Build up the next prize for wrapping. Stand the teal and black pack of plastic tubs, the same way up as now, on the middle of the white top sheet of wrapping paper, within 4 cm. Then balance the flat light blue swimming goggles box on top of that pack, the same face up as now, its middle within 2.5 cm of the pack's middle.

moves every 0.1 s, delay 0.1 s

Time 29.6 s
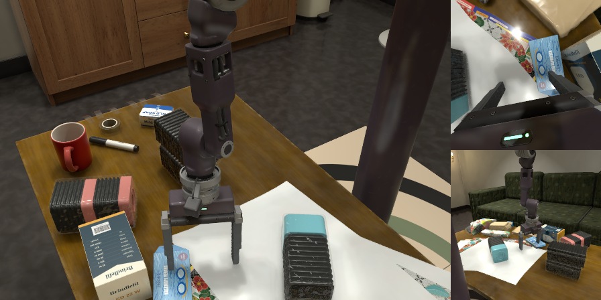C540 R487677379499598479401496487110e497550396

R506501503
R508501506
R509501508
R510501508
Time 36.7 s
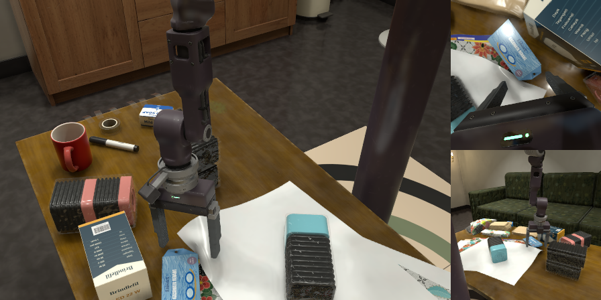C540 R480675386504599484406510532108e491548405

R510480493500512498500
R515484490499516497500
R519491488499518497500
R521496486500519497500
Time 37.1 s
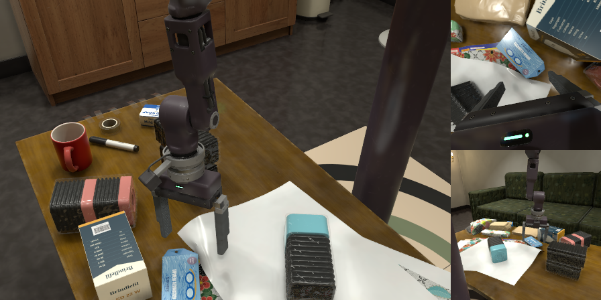C540 R484667384504598482412512546110e490539397

R521498486500518497500
R521498485499518497500
R522499485499518497500
R522499485499519496500
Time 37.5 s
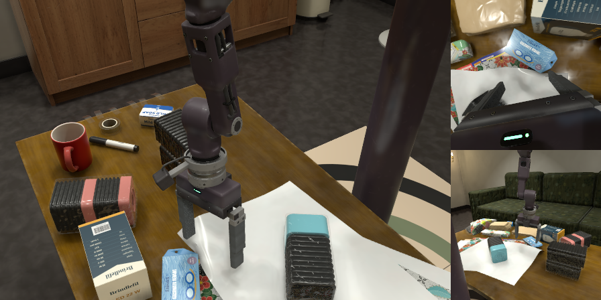C540 R492666378502598481428515568110e496538389

R521499486499519496500
R521498485499519497500
R521500486499518497500
R520503486499518497500
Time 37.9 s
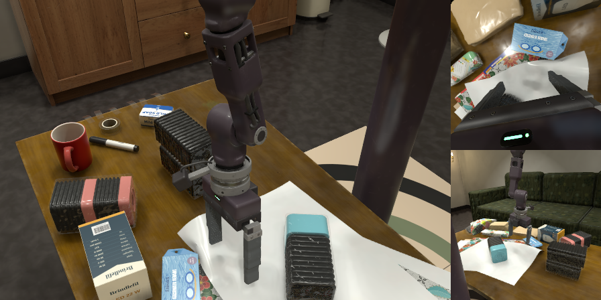C540 R502665372501598479451519585110e501538383

R519508487499517497500
R516516489499515498500
R513522491499512498500
R508520495
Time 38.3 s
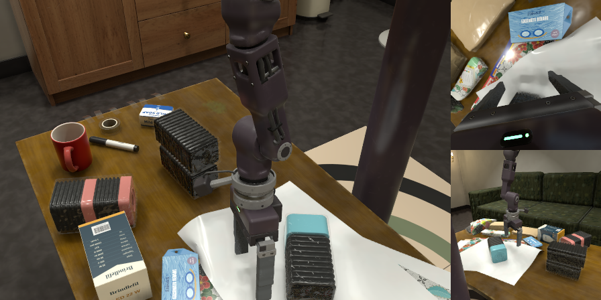C540 R509668367500598478473521594110e508542379

R503515498
R501510500500500500500
R500507500
R500504500
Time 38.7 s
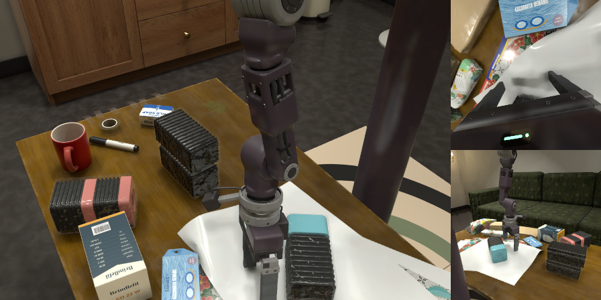C540 R512676364499597477481522596110e512549380

hold
hold
hold
hold
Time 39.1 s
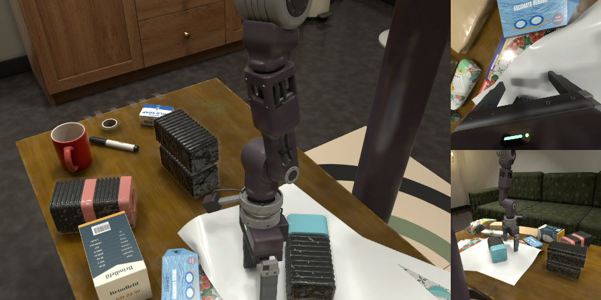C540 R512677365499598478481521596109e513549380

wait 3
R500502501499501500500
R501502503499503500500
R503502505499505500500
R504502506499506500500
R505502506499507500500
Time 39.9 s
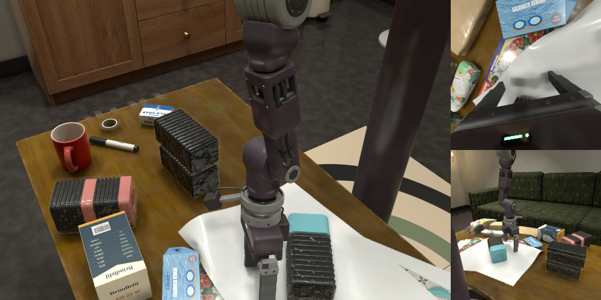C540 R512677365498598478485521597109e513549380

R505502507499507499500
R505502507499507499500
R505502506499507500500
R505502505499506500500
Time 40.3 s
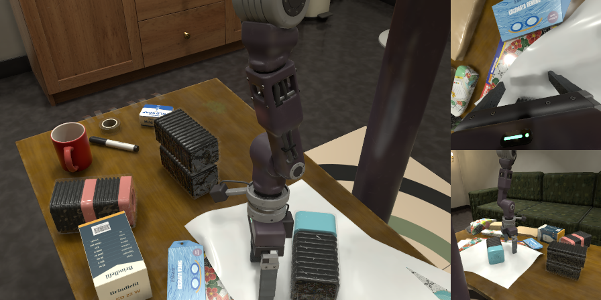C540 R513677368496598478494521598109e513550381

R504502504499504499500
R503502503500503499500
hold
R501502501499500500500
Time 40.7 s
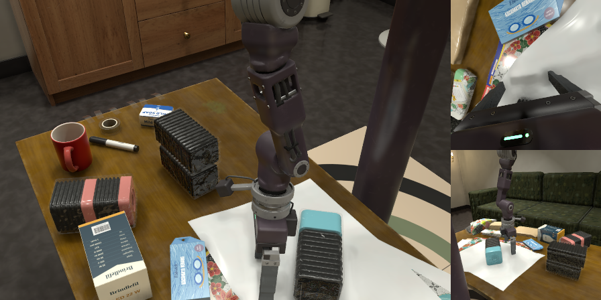C540 R515677370494598479501521598109e513550381

hold
hold
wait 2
R501495500e497496499
R500488501499499500500e494489497
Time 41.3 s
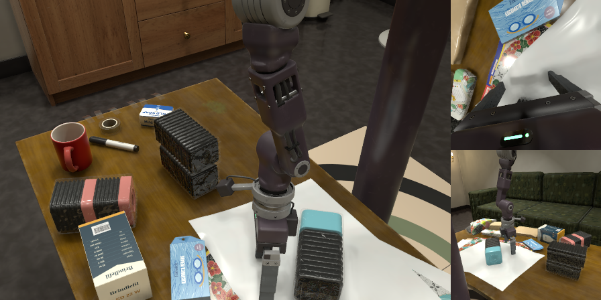C540 R515677370494598479501521598109e513550381

R496481501499494501500
R494479503501489501500
R491484504501484502500
R488489506501481502472
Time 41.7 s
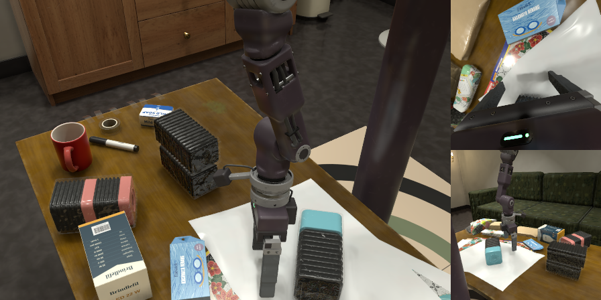C540 R514671370495597478495522598110e509543379

R486494507502481503500
R486498507502481503500
R486500507501481503500
R486500507501481503500
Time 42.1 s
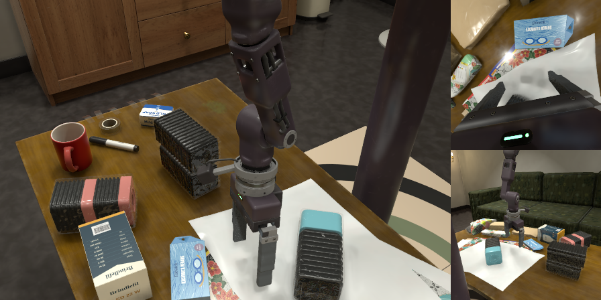C540 R508667373498598480464518592104e506540379

R485500507502480503500
R485500507502481502500
R485500507501481502500
R486500508501481503500
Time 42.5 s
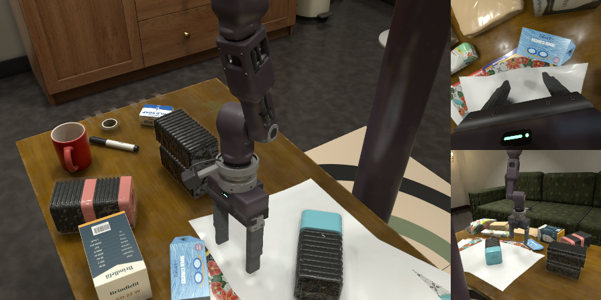C540 R502667376500598481439515578082e503539381

R486500507502481503500
R485500507502481503500
R485500508501481503500
R486500507501481503500
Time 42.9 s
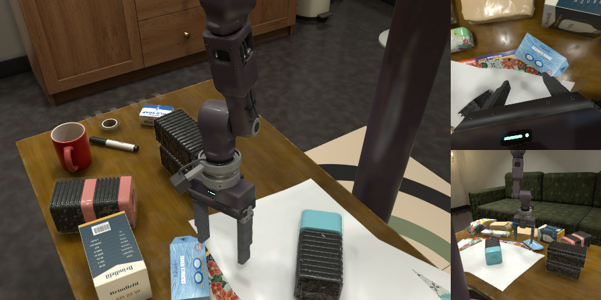C540 R496667379501599483419511557082e501539384

R486500507502481503500
R485500508502481503500
R484499508501481503500
R485500507501481503500
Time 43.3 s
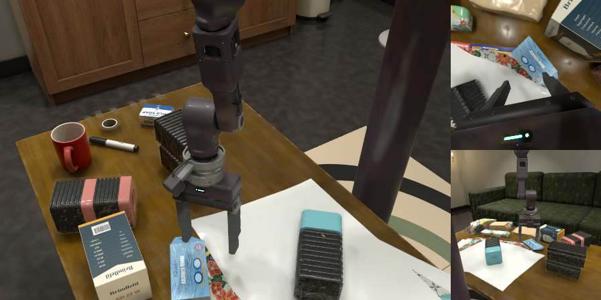C540 R489667383502599486405506532082e498539386

R486500507501481503500
R485501508502481503500
R484505507501482503500
R486510507501484502500
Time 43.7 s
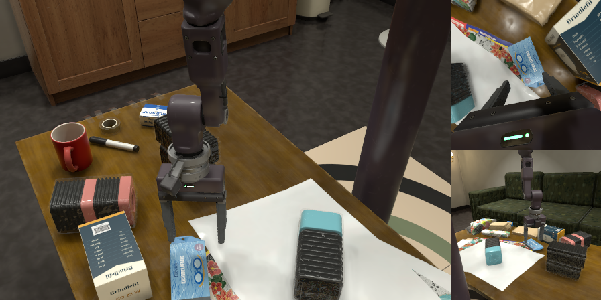C540 R483667386502599488400502504082e495539389

R491513505501490501500
R495513502
R498509501
hold
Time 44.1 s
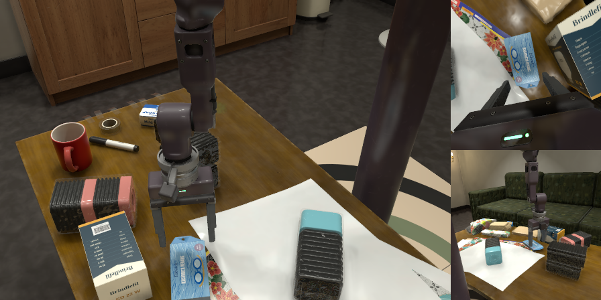C540 R479672388502599490401500488082e493544396

hold
R500500499
hold
hold
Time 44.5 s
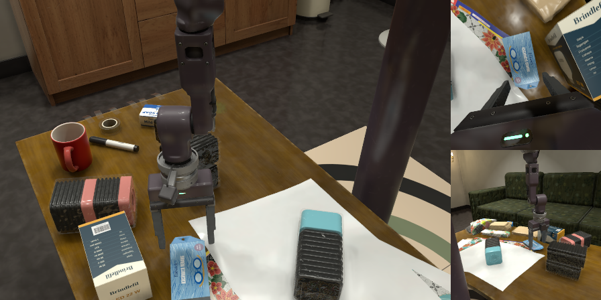C540 R479672388502599490401500488082e493545397

R500506500500500500497
R500512499
R500514499
R500511500
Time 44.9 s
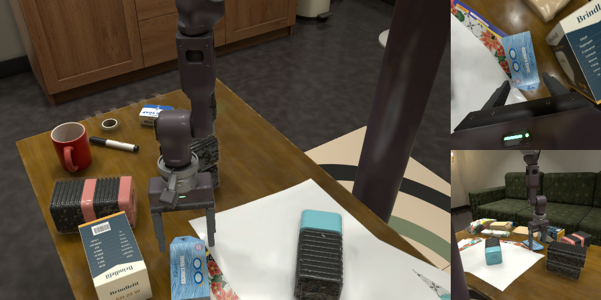C540 R479675388502599490401501488082e494548399

R500506500
hold
hold
R500501500500500501497
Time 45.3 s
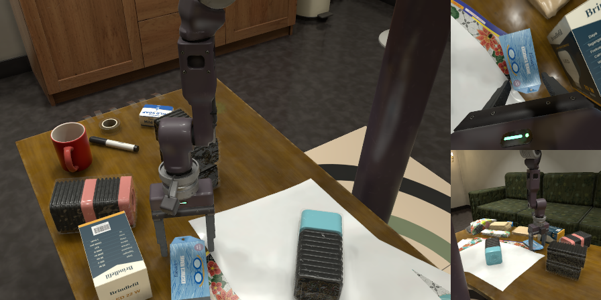C540 R479678388502599490401500488079e494551402

hold
R500500500500500500497
hold
R499500500500500500497
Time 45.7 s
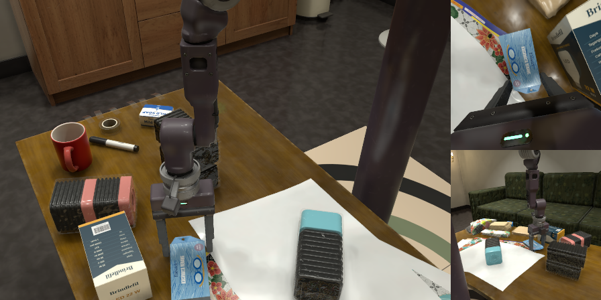C540 R479678388501599490401500488073e495551401

R500500500
R500500500500500500497
hold
R500500500500500500497
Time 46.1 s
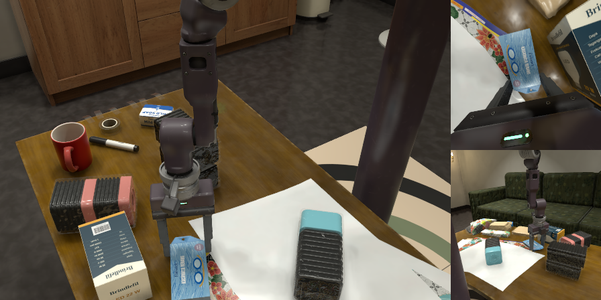C540 R479678387501599490401500488068e495551401

hold
hold
R500497500
R502495502
R506495506500501500500
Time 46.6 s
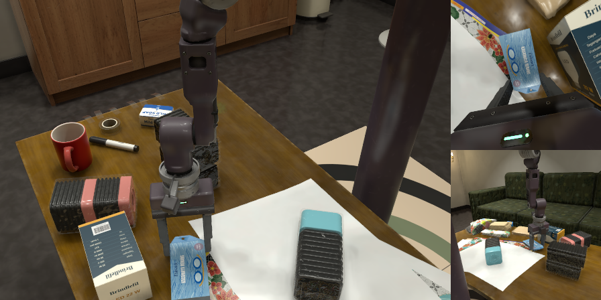C540 R479677388501599490401500488067e495550401

R509495510500502500500
R512497515500503500500
R514499518500504500500
R513502518500504500500
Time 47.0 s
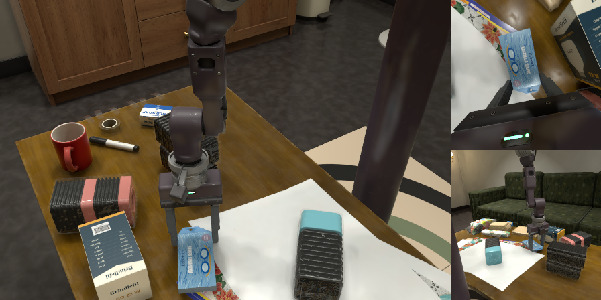C540 R483676393500599489400500492067e497548395

R511504514500503500500
R507505509
R503505503
hold
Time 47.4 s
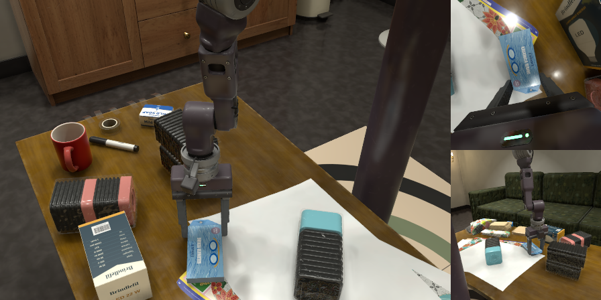C540 R487677398500599489400499495067e500550393

hold
R500500500
hold
R500500500500500500510
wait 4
